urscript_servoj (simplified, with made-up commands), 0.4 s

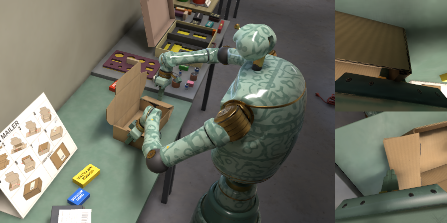R joints 64 41 -70 83 106 -92 64, 518 -219 869, 0 25 -97, 1 97 25, 0. L joints 51 24 -71 94 51 -95 94, 519 99 823, 48 3 -88, 1 100 4, 11. Torso joints 350. Base. Camera -122 1382 2115, 27 -74 -61, -90 -42 11
right: servoj([1.1252, 0.7190, -1.2162, 1.4491, 1.8446, -1.6001, 1.1239])
right: rq_move(255)
left: servoj([0.8846, 0.4162, -1.2437, 1.6475, 0.8929, -1.6538, 1.6319])
left: rq_move(229)
set_torso([0.350])
set_base([0.000, 0.000, 0.0000])

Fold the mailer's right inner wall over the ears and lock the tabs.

right: servoj([1.2030, 0.6298, -1.2649, 1.4902, 1.8452, -1.6661, 1.3029])
left: servoj([0.8716, 0.4126, -1.2624, 1.6302, 0.8307, -1.6157, 1.6336])
left: rq_move(232)
set_torso([0.349])
set_base([0.000, 0.000, 0.0002])
